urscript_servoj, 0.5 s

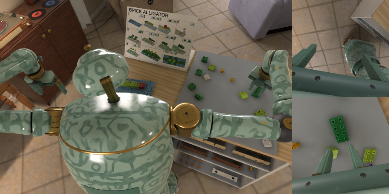R joints 116 101 -89 95 -129 116 0, 409 -610 66, 1 1 -100, -71 -71 -1, 37. L joints 55 126 -9 140 162 -101 65, 335 353 197, 0 0 -100, 0 -100 0, 110. Torso joints 104. Base. Camera -157 -181 857, 56 11 -82, 5 -99 -11
servoj([2.0283, 1.7641, -1.5449, 1.6649, -2.2442, 2.0299, 0.0060]) # right
rq_move(168) # right
servoj([0.9534, 2.2065, -0.1571, 2.4365, 2.8227, -1.7598, 1.1344]) # left
rq_move(0) # left
set_torso([0.104])
set_base([0.000, 0.000, 0.0000])

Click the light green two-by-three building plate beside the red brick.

servoj([1.9878, 1.7318, -1.5099, 1.4000, -2.2537, 2.0147, 0.0205]) # right
set_base([0.000, 0.000, 0.0005])
